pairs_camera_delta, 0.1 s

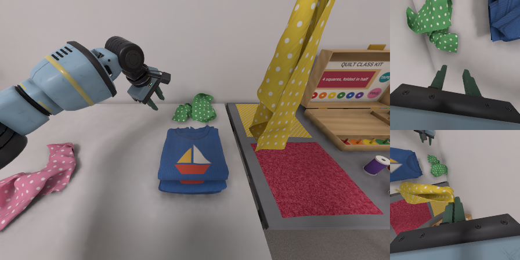R 203 -264 171, -17 4 98, -1 -100 4, 2. L -140 -105 562, 17 41 90, -43 85 -30, 39. Base. Head 0 40. Camera 1176, 0 -77 -64

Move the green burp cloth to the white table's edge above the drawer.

R: position x=+0 y=+0 z=+0 rotation rx=+0.1 ry=+0.0 rz=+0.0 grip=-2 | L: position x=+4 y=-1 z=+6 rotation rx=+1.0 ry=+2.6 rz=+5.4 | base forward=+0 left=+0 turn_left=+0.0 | head pan=+0.0 tilt=-0.1
